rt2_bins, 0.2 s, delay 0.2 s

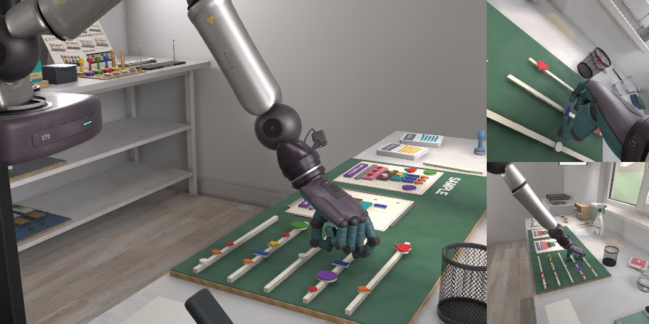R 663 50 781, -1 0 -100, 99 -17 -1, 20, tips 17 22 106, 17 71 108, 7 44 74, -10 40 66, -21 39 60. Camera 870 -883 1216, -36 89 -28, 93 37 -1

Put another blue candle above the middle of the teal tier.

0 128 128 127 128 128 128 201 128 128 128 128 128 128 128 128 128 128 128 128 128 128 128
